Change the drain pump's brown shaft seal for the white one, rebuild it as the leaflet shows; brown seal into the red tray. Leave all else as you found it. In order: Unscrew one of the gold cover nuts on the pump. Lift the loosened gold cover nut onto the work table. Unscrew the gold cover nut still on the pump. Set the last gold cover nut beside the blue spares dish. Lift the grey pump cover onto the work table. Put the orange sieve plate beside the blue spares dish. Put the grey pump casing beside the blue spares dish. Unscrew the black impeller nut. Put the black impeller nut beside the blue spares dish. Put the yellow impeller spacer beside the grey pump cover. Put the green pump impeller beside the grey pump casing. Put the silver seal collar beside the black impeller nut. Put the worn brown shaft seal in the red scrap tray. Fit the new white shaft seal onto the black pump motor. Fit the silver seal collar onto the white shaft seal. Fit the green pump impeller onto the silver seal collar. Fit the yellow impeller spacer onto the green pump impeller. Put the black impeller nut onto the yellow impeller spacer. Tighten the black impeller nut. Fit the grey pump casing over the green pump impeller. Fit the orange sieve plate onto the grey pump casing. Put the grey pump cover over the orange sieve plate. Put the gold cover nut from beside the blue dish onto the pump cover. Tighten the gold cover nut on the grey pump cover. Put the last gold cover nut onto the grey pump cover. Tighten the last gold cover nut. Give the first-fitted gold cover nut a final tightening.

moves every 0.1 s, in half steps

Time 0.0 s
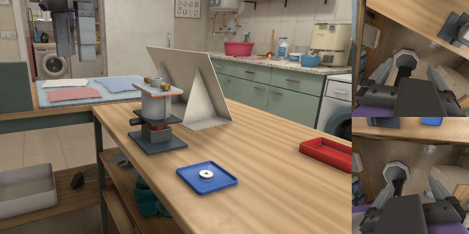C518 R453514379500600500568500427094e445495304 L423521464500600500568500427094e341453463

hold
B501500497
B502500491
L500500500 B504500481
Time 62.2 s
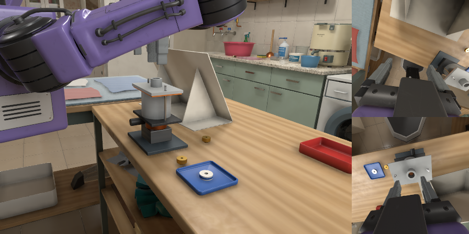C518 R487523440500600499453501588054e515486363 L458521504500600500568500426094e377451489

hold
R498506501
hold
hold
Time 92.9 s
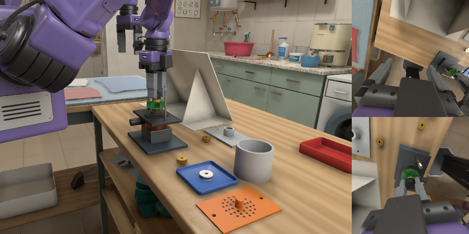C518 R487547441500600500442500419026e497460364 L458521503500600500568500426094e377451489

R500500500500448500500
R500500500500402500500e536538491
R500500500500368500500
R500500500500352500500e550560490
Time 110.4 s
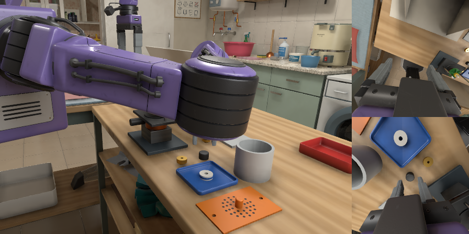C518 R521569414500600500400500508040e513519331 L458521503500600500568500426094e377451489

R466346526e519458537
R452350537498504501500e523454556 L502500499e499500498
R438358549e524448574
R423372562
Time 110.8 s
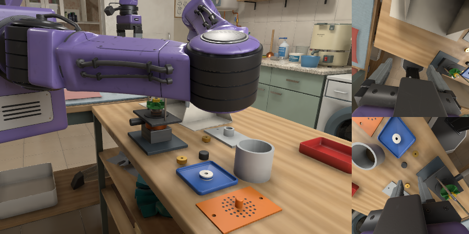C518 R514545419500600500400500510040e516512338 L458521503500600500568500426094e377451489

R406390574500502500500
R393420584 L498500501
R385456589500502500500
R396504580e502482605
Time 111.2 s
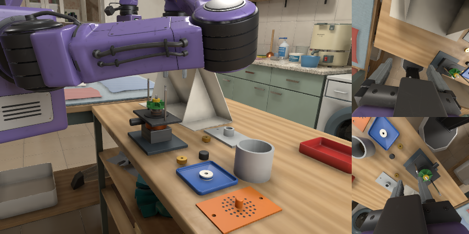C518 R498530432500600500401500511040e518501355 L458521503500600500568500426094e377451489

R417544564500502500500e502514584
R448562539e504538551
R474560519
R492540507
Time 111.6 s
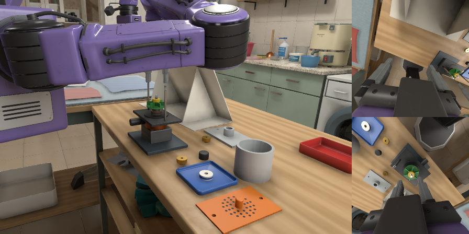C518 R487537441501600499401501511040e519504366 L458521503500600500568500426094e377451489

R497520502501500502500
hold
L498500501
hold
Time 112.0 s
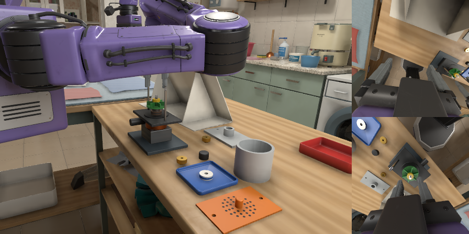C518 R487540441500600500401500511040e519506366 L458521503500600500568500426094e377451489

hold
R500518500
R500536500
R500548500
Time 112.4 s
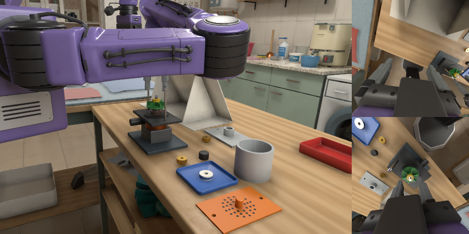C518 R487543441500600500401500511040e519507366 L458521503500600500568500426094e377451489

R502546499
R502538499
R499530498
hold
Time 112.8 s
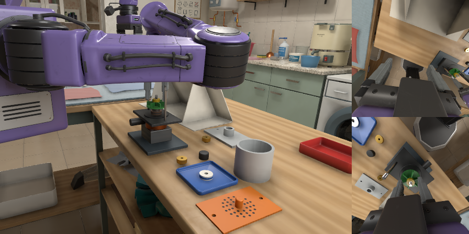C518 R487549441500600500401500511040e519511365 L458521503500600500568500426094e377451489

R499510498
hold
hold
hold
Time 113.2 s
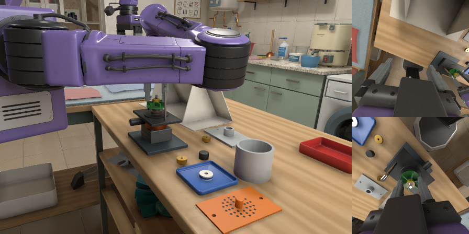C518 R487550441500600500401500511040e519512365 L458521503500600500568500426094e377451489

R501498502500500500460
hold
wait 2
R500496500
R500474500
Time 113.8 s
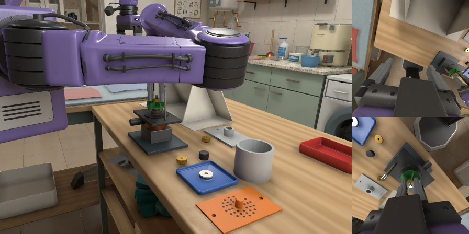C518 R487550441500600500401500511020e519512365 L458521503500600500568500426094e377451489

R504452500
R526444492e500474488
R556456484500502500500
R596490471500504500500
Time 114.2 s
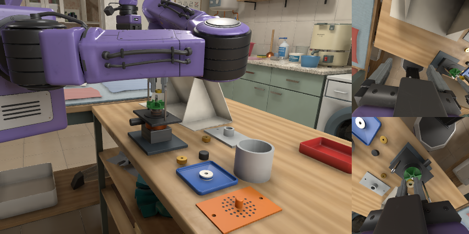C518 R490542440500600500401500512020e519508364 L458521503500600500568500426094e377451489

R626528463500506500500
R643560455500508500500
R643582455499508498500e493558435
R636598457499508498500e490562441
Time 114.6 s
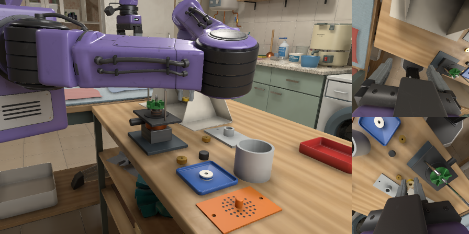C518 R512549434499600500401499515020e519514352 L458521503500600500568500426094e377451489

R625610461501506497500e488562454
R609622465501506497500e486560464
R589626470501506497500
R558616481
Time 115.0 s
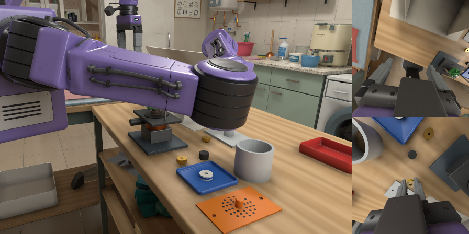C518 R531568428499600500402499519020e517523346 L458521503500600500568500426094e377451489

R533596488
R511570496 L500500500
R502548499
R498526501
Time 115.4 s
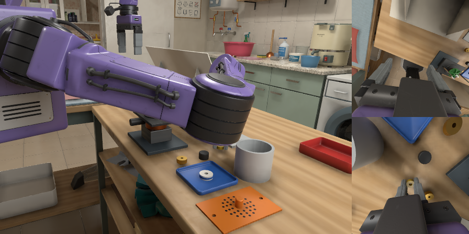C518 R535581426500600500402500520020e516528345 L458521503500600500568500426094e377451489

R499512503
hold
L498500501
hold
hold
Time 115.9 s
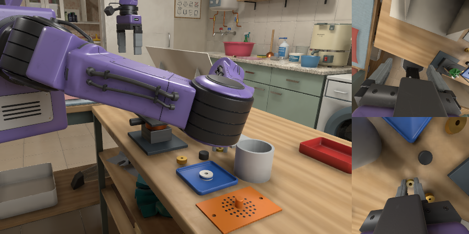C518 R535583427500600500402500520020e516528345 L458521503500600500568500426094e377451489

R500502500500500500514
hold
R500500500
hold
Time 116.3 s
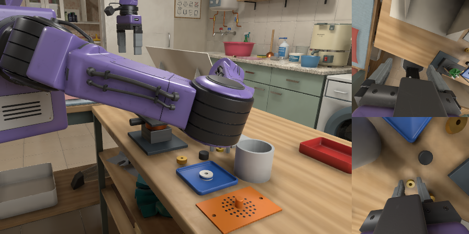C518 R535583427500600500402500520034e516528345 L458521503500600500568500426094e377451489

R500484500
R500458500e503490501
R497420502500494500500e506474503
R490380503500486500500e509462508
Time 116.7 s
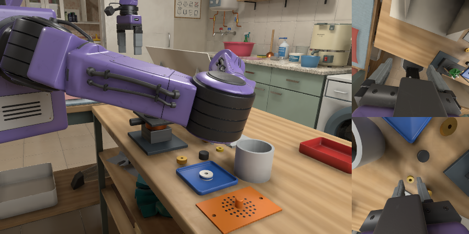C518 R534575427500600500402500519034e516527345 L458521503500600500568500426094e377451489

R478354506500474500500e511448512
R462342510500464500500e512440516
R441344518498458501500e512438530
R422352524498454501500
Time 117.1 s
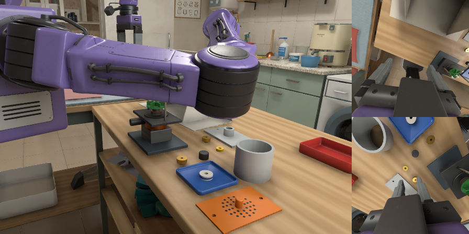C518 R528550429500600501400500500034e518518347 L458521503500600500568500426094e377451489

R400370530498452501500 L500500500
R380388536498450501500
R364416541498452501540
R350446544498452501500
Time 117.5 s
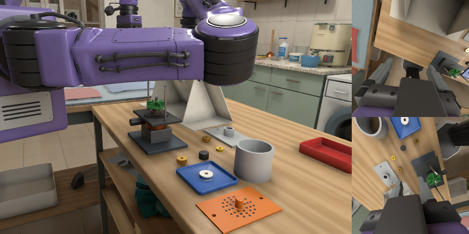C518 R509533434500600500404500473059e519507355 L458521503500600500568500426094e377451489

R354488542500456500500e499482572
R369530538500462500500e500520569
R405558527500474500500
R443566517499484503500
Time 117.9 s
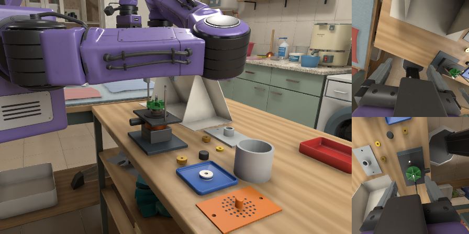C518 R489537440501600500411501454074e519507366 L458521503500600500568500426094e377451489

R474552508
R492532502
hold
hold
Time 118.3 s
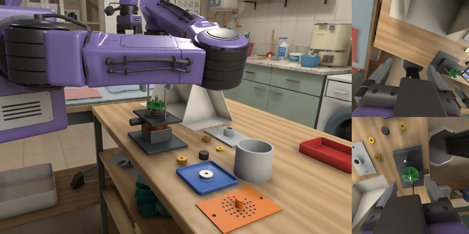C518 R487542441500600500412500452074e519512367 L458521503500600500568500426094e377451489

hold
R500514500500544500500
R500530500500584500500
R500548500500596500500e502500487
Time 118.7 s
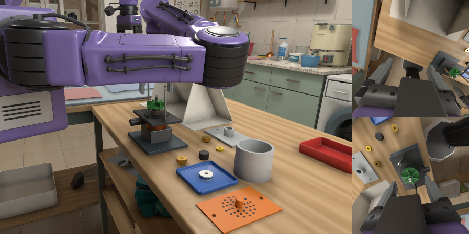C518 R487545441500600500403500477074e519511367 L458521503500600500568500426094e377451489

R500554500502576499500e500516488 Le500502500
R500552500500542500500
R500544500
R500528500500506500500
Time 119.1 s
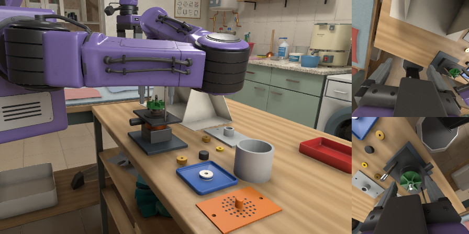C518 R487553441500600500400500503074e519514365 L458521503500600500568500426094e377451489

hold
hold
hold
hold
R500500500500500500460
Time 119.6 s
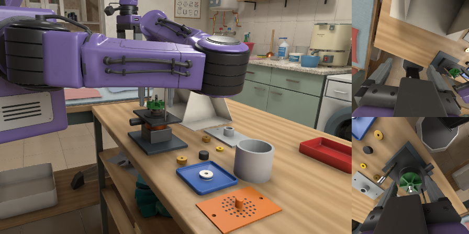C518 R487554441500600500400500503074e519515365 L458521503500600500568500426094e377451489

R500500500500500500460
R499500498500500500460
R499500498500500500490
R500486500500500500490
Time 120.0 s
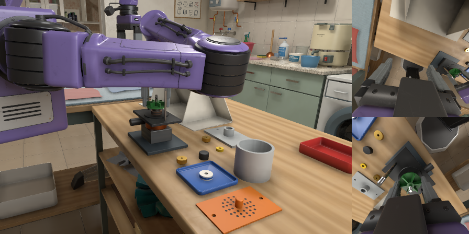C518 R487554441500600500400500503056e519515365 L458521503500600500568500426094e377451489

R500462500500500500490
R502430499
R503402498
R523394492e497440495
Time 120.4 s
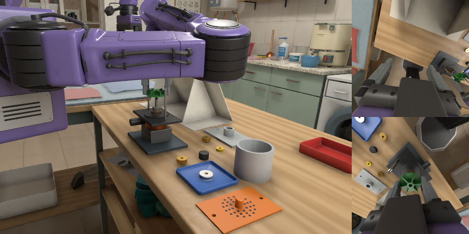C518 R488543441500600500400500503056e519508365 L458521503500600500568500426094e377451489

R553402484
R591434474500502500500
R623472465500504500500 L502500499
R642510458500506500500
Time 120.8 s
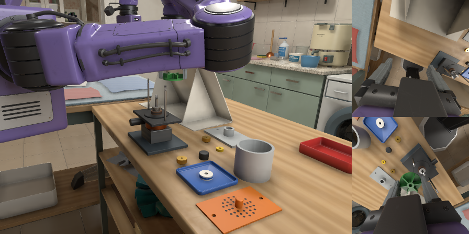C518 R502533437500600500400500504056e519503360 L458521503500600500568500426094e377451489

R647538455
R645558456499504498500e499552450
R641572456499504498500e497558458 Le502500499
R636584459499506498500e495562466 L498500501
